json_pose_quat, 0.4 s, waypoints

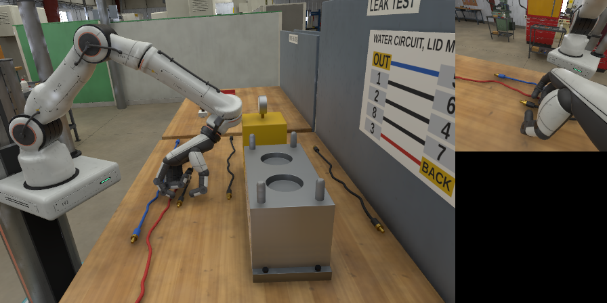R 556 62 12, 20 -45 -87, -91 -42 0, 21, tips 24 37 154, 24 97 156, 9 62 105, -14 57 94, -30 55 85. Base. Camera 1044 -530 464, -45 81 -38, 88 47 -6
{"arm": {"position": [0.556, 0.062, 0.012], "rotation": [0.138, 0.816, -0.520, 0.212], "gripper": 0.021, "thumb": [0.024, 0.037, 0.154], "index": [0.024, 0.097, 0.156], "middle": [0.009, 0.062, 0.105], "ring": [-0.014, 0.057, 0.094], "little": [-0.030, 0.055, 0.085]}, "base": [0.000, 0.000, 0.000]}

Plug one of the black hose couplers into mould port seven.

{"arm": {"position": [0.558, 0.063, 0.010], "rotation": [0.137, 0.816, -0.520, 0.213], "gripper": 0.022, "thumb": [0.024, 0.037, 0.155], "index": [0.024, 0.096, 0.156], "ring": [-0.014, 0.058, 0.094]}, "base": [-0.001, 0.000, 0.000]}
